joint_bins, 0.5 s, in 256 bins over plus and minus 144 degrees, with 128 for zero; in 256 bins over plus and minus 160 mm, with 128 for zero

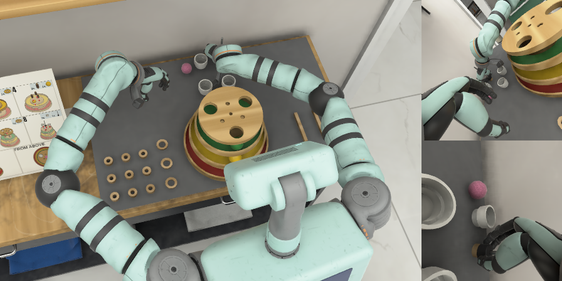R joints 92 37 -70 63 63 -73 45, 750 -146 40, 18 -43 -88, 92 39 0, 19, tips 13 22 104, 20 53 106, 5 55 105. L joints 99 58 -62 84 128 -78 2, 611 106 184, 0 0 -100, -39 92 0, 44, tips 12 -11 105, 20 -68 106, 5 -67 105. Torso joints 136. Base. Camera -42 256 1226, 40 -20 -89, -36 -93 5

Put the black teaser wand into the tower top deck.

129 130 130 131 131 127 125 14 128 127 128 128 127 128 128 127 128 128 128 128 128 128 128 128 139 128 128 128 128 128 128 128 128 128 128 128 128 128
